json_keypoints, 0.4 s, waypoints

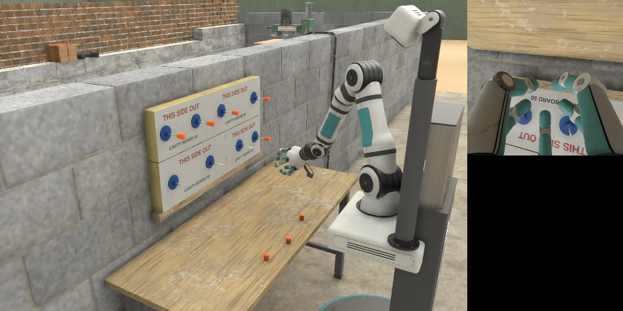R 561 -277 164, 81 -23 -54, 55 61 57, 42, tips 0 -29 146, 27 -9 147, 17 23 146, -17 24 146, -28 -9 146. Base. Camera -205 1345 882, 50 -79 -35, -85 -53 -2
{"arm": {"points": [463.6, -250.2, 228.5, 543.9, -296.0, 145.9, 578.0, -258.5, 181.5], "thumb": [0.0, -28.9, 146.3], "index": [27.3, -9.1, 146.5], "middle": [16.9, 23.3, 146.1], "ring": [-17.3, 23.8, 146.4], "little": [-27.8, -8.9, 146.2]}, "base": [0.0, 0.0, 0.000]}

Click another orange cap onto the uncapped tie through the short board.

{"arm": {"points": [425.5, -174.5, 216.1, 460.0, -220.6, 106.3, 508.1, -185.5, 124.3], "index": [27.3, -9.3, 146.2], "middle": [17.9, 24.2, 146.1], "ring": [-17.6, 23.9, 146.0], "little": [-27.5, -8.8, 145.6]}, "base": [0.1, 0.0, 0.000]}
